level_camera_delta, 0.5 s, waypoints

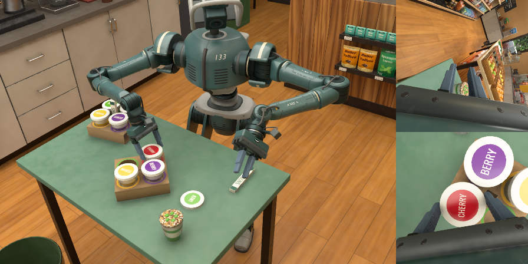R -238 939 1203, 27 94 -21, -62 0 -79, 86. L 84 809 910, -38 42 -83, -73 -69 -1, 24. Base. Camera 1048, -4 58 81, 100 6 0

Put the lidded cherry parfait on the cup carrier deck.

R500505499500500500496 L500500500 B500500500
